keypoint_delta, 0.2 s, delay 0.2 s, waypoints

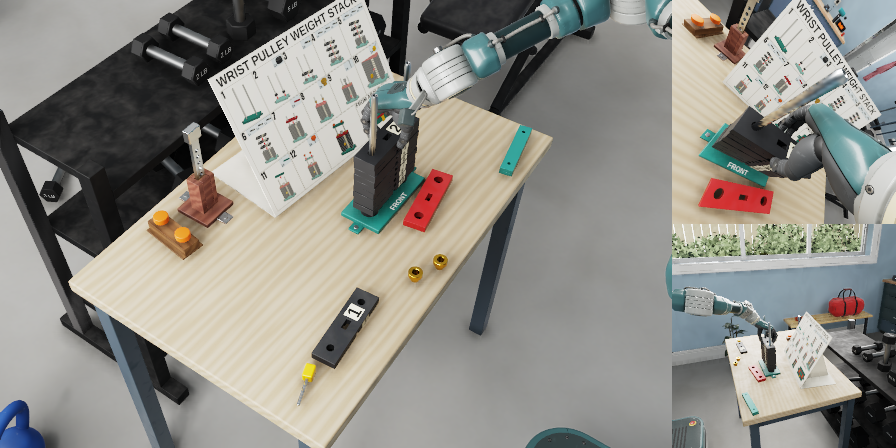R 98 940 1057, 4 100 9, -82 -2 57, 42, tips 15 20 124, 24 77 125, 7 77 126, -10 43 55, -22 41 51. Base. Camera 1108, 0 75 67, 100 0 0

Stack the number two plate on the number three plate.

R499500498512500497493499509t500492500i500506500m500506500r500499501l501500501 B500500500
